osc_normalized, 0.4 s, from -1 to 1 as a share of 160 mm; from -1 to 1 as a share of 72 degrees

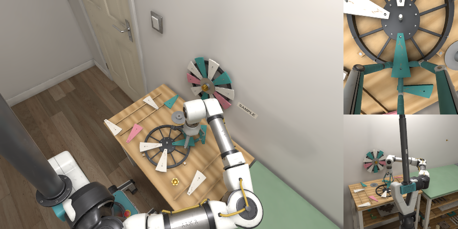R 574 -104 24, 4 -2 -100, 93 36 3, 45, tips 0 -29 199, 26 15 199, -25 14 199. Camera 223 -313 867, 40 39 -83, 71 -71 1

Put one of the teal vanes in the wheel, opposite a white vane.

[-0.004, 0.003, 0.004, 0.000, 0.000, 0.000, 0.45, 0.000, -0.064, 0.011, 0.078, 0.055, 0.020, -0.075, 0.041, 0.019]
